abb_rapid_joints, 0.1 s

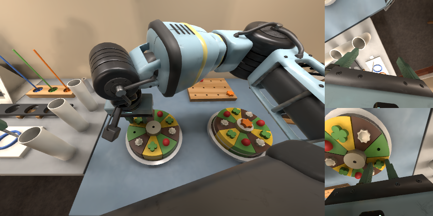R joints 132 13 -88 110 -91 95 -67, 435 0 72, 20 -5 -98, 27 96 1, 35. L joints 151 67 -85 122 117 -109 97, 380 308 194, -1 0 -100, -58 81 0, 110. Torso joints 321. Base. Head -16 50. Camera 215 -21 377, 62 -18 -77, -28 -96 0
T_ROB_R: MoveAbsJ [132.1,13.0,-88.3,110.5,-91.2,94.6,-67.1], vmax, fine, tool0;
T_ROB_R: g_MoveTo 34.8;
T_ROB_L: MoveAbsJ [150.5,66.7,-85.2,122.5,117.1,-108.8,96.5], vmax, fine, tool0;
T_ROB_L: g_MoveTo 110.0;
Set_torso [321.1];
Set_base [0.0,0.0,0.0];
Set_head [-16.1,49.9];

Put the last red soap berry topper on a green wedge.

T_ROB_R: MoveAbsJ [132.3,13.1,-88.1,110.4,-90.9,94.8,-67.2], vmax, fine, tool0;
T_ROB_R: g_MoveTo 41.8;
